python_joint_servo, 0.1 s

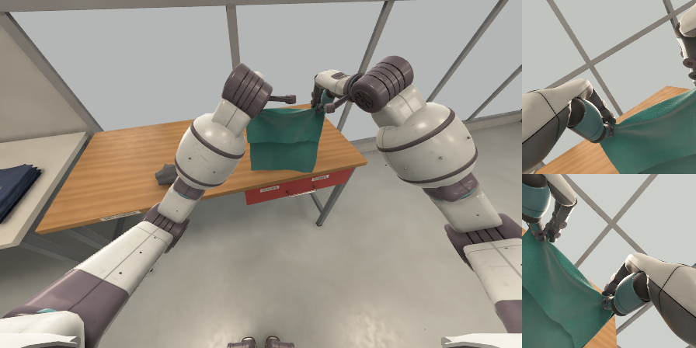R joints 58 43 -28 123 31 -75 26, 736 -198 1202, 48 0 -88, 84 29 46, 0, tips 22 46 154, 30 66 156, 7 64 155. L joints 58 12 -34 120 -6 -97 40, 734 16 1202, 48 -1 -88, -87 -10 -48, 0, tips 16 -45 154, 29 -63 155, 4 -65 155. Torso joints 527. Base. Head 0 49. Camera 156 -1 1500, 66 0 -75, 0 -100 0
right.servo_j([1.013, 0.750, -0.482, 2.146, 0.535, -1.302, 0.456])
right.gripper.move(0.000)
right.move_thumb(0.022, 0.046, 0.154)
right.move_index(0.030, 0.066, 0.156)
right.move_middle(0.007, 0.064, 0.155)
left.servo_j([1.019, 0.202, -0.598, 2.098, -0.111, -1.685, 0.697])
left.gripper.move(0.000)
left.move_thumb(0.016, -0.045, 0.154)
left.move_index(0.029, -0.063, 0.155)
left.move_middle(0.004, -0.065, 0.155)
torso.move(0.527)
base.move(0.000, 0.000, 0.000)
head.move(0.000, 0.849)

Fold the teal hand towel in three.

right.servo_j([1.012, 0.751, -0.482, 2.145, 0.536, -1.299, 0.455])
right.move_thumb(0.026, 0.085, 0.135)
right.move_index(0.028, 0.036, 0.142)
right.move_middle(0.007, 0.052, 0.148)
left.servo_j([1.020, 0.202, -0.599, 2.097, -0.112, -1.686, 0.696])
left.move_thumb(0.026, -0.086, 0.136)
left.move_index(0.028, -0.036, 0.142)
left.move_middle(0.007, -0.051, 0.147)
base.move(-0.002, -0.032, 0.040)
